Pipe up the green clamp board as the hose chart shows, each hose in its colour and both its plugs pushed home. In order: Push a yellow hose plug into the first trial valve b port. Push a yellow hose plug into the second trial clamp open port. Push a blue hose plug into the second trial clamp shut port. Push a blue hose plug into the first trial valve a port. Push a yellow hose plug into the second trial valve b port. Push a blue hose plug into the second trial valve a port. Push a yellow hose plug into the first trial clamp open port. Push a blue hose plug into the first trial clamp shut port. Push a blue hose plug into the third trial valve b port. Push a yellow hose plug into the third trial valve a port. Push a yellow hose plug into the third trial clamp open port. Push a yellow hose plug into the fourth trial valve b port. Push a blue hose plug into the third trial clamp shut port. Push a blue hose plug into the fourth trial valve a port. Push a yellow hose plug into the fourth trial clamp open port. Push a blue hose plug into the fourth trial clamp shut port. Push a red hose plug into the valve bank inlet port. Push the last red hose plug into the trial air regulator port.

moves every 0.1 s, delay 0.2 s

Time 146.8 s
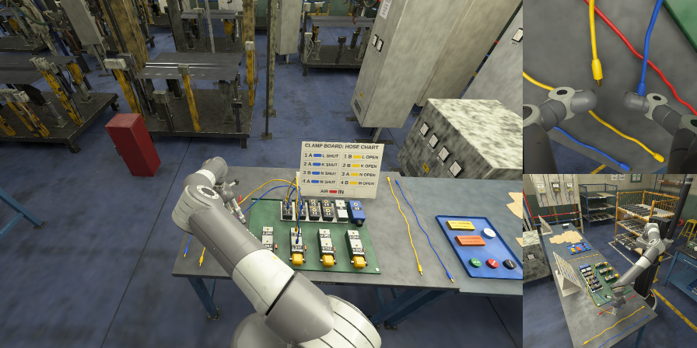C545 R455736415501600495558495419028t500473658i530625657m500525660r470625657e463619332 E487545

R499507502500501502500
hold
hold
hold
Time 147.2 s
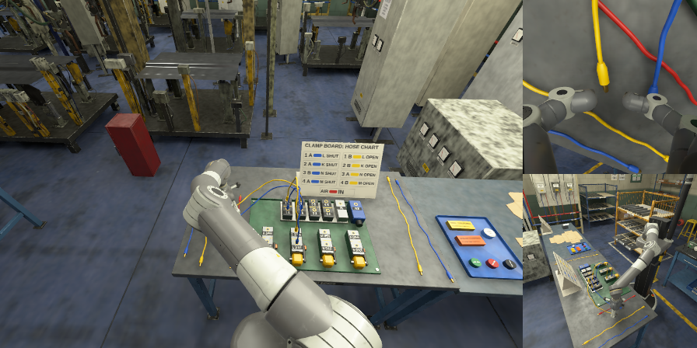C545 R454740416498600494557496418028t500473658i530625657m500525660r470625657e466622335 E487545

hold
hold
Re499501499
Re499502499
R501499500e498503498
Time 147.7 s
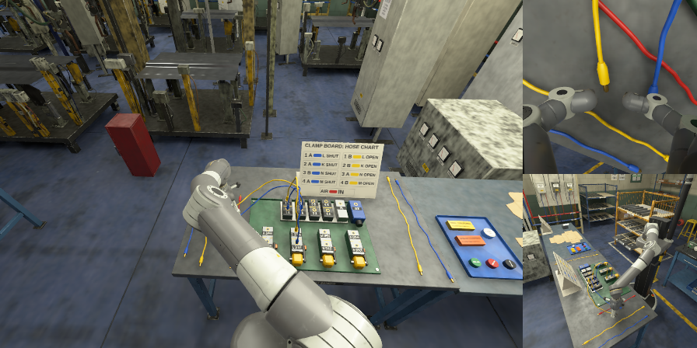C545 R454739416498600494557496418028t500473658i530625657m500525660r470625657e466622335 E487545

Re497504496
Re498505497
R500500500e498507497
Re499506497
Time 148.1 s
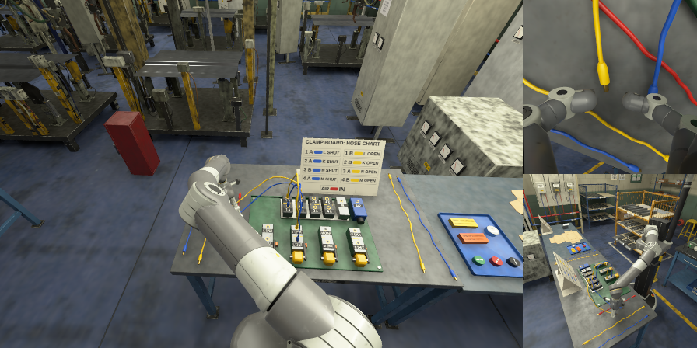C545 R454732416497600494557497418028t500473658i530625657m500525660r470625657e465616334 E487545

Re499506497
Re499507497
R500500500e499507497
Re500506498
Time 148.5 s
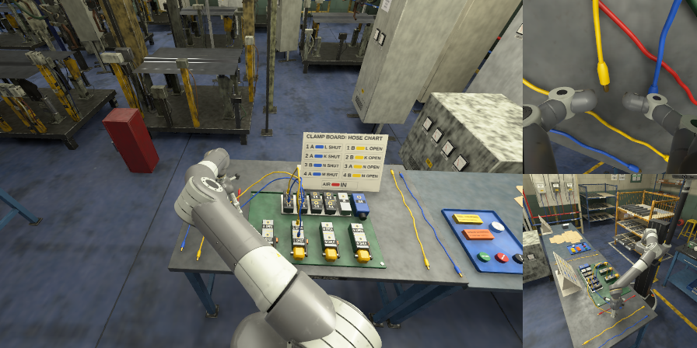C545 R454723416497600494557497418028t500473658i530625657m500525660r470625657e464610332 E487545

Re500505499
R501501500e500504499
hold
hold
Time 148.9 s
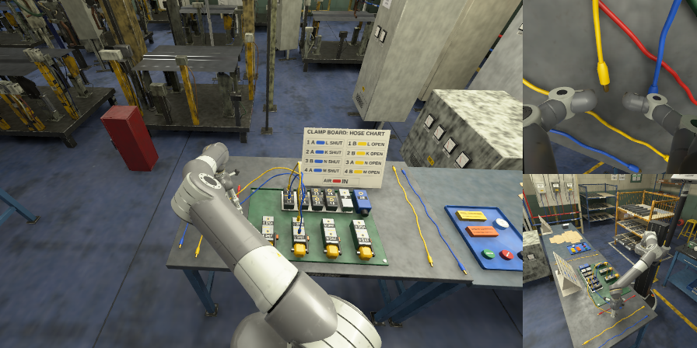C545 R454718416498600494557497418028t500473658i530625657m500525660r470625657e464607331 E487545

R500500500
hold
hold
R502507503500499500500
R504513506500498500500
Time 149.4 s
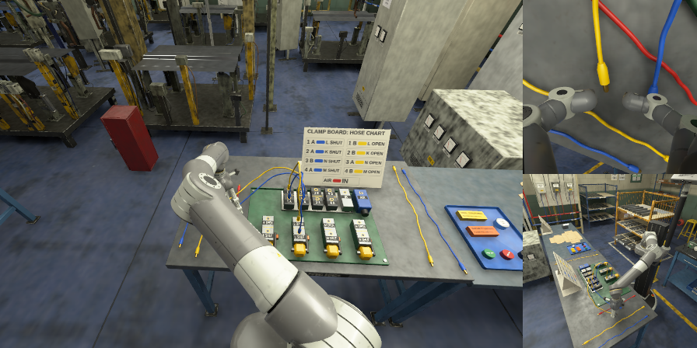C545 R454718416498600494557496418028t500473658i530625657m500525660r470625657e464607331 E487545

R505516507500497500500
R504515506
R504512505501498500500
R503509504
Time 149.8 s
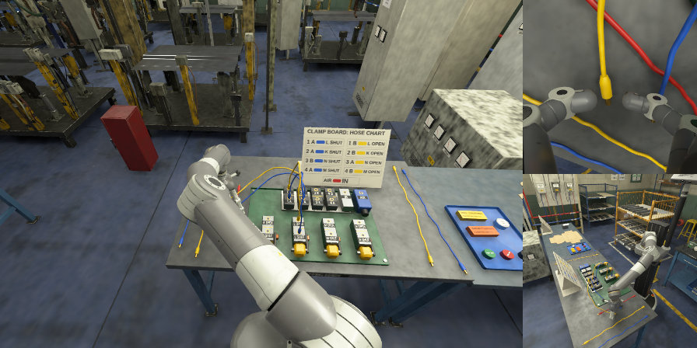C545 R456724419498600494559496420028t500473658i530625657m500525660r470625657e466612334 E487545

R501505503
hold
hold
hold
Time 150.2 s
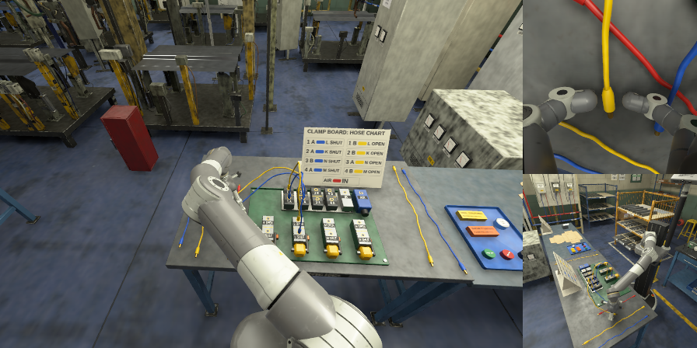C545 R457727420498600494560497420028t500473658i530625657m500525660r470625657e467614336 E487545

Rt500505500m500495500
hold
Rm500495500
Rt500503500m500495500
Rt500503500m500495500
Rm500495500
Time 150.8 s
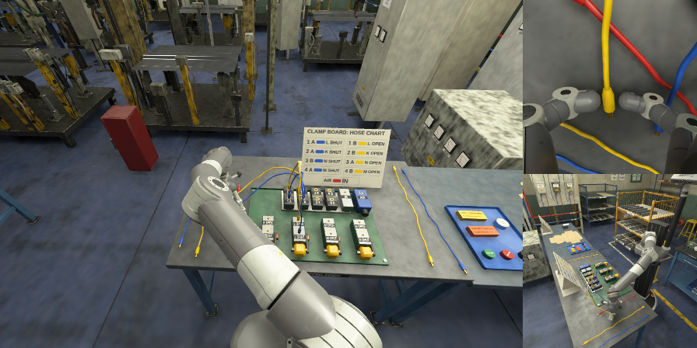C545 R457727420498600494560497420019t500478658i530625657m500520660r470625657e467614336 E487545

Rt500503500m500495500
Rt500504500m500495500
Rt500499500m500499500
Rt500506496i500497503m500489493r500498502
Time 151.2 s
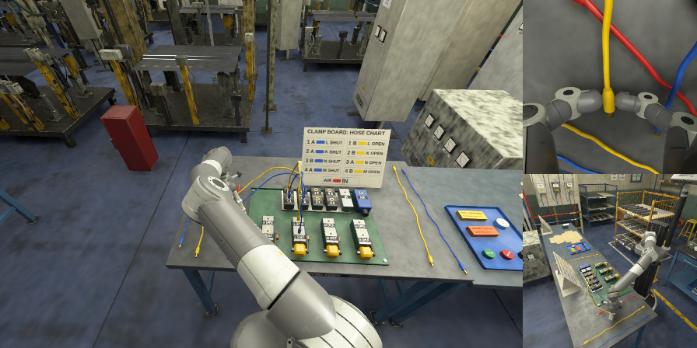C545 R457727420498600494560497420011t500480658i530625657m500514661r470625657e467614336 E487545

Rt500512492i500493506m500478485r500495505
Rt500518489i500493506m500472479r500491508
Ri500492506m500474482r500491507
Rt500518490i500492506m500473481r500492506
